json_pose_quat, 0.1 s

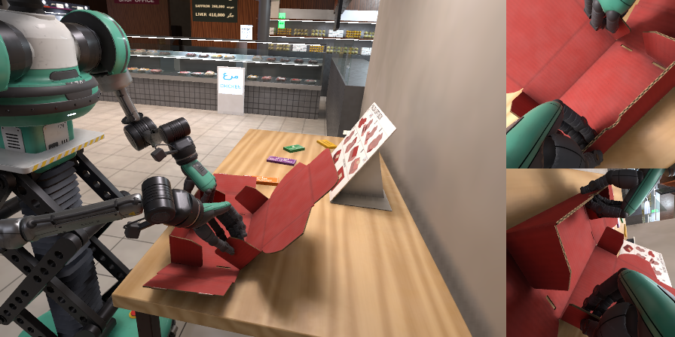R 518 -121 65, 60 5 -80, -7 100 1, 0, tips 14 39 123, 23 51 124, 4 52 124, -13 51 122, -28 51 109. L 375 44 45, -24 2 -97, -97 9 24, 0, tips 16 -38 124, 22 -51 124, 4 -49 123, -13 -46 120, -28 -50 109. Base. Camera 649 -660 487, -15 91 -39, 98 18 4
{"right": {"position": [0.518, -0.121, 0.065], "rotation": [0.319, -0.030, 0.947, 0.014], "gripper": 0.000, "thumb": [0.014, 0.039, 0.123], "index": [0.023, 0.051, 0.124], "middle": [0.004, 0.052, 0.124], "ring": [-0.013, 0.051, 0.122], "little": [-0.028, 0.051, 0.109]}, "left": {"position": [0.375, 0.044, 0.045], "rotation": [0.081, 0.668, -0.735, -0.089], "gripper": 0.000, "thumb": [0.016, -0.038, 0.124], "index": [0.022, -0.051, 0.124], "middle": [0.004, -0.049, 0.123], "ring": [-0.013, -0.046, 0.120], "little": [-0.028, -0.050, 0.109]}, "base": [0.000, 0.000, 0.000]}

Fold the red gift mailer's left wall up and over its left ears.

{"right": {"position": [0.504, -0.124, 0.054], "rotation": [0.388, -0.029, 0.921, 0.019], "thumb": [0.019, 0.067, 0.109], "index": [0.019, 0.035, 0.116], "middle": [0.004, 0.045, 0.120], "ring": [-0.012, 0.045, 0.119], "little": [-0.028, 0.052, 0.109]}, "left": {"position": [0.374, 0.044, 0.036], "rotation": [0.082, 0.667, -0.734, -0.094], "thumb": [0.019, -0.069, 0.109], "index": [0.020, -0.037, 0.118], "middle": [0.004, -0.045, 0.120], "ring": [-0.012, -0.045, 0.119], "little": [-0.028, -0.051, 0.109]}}
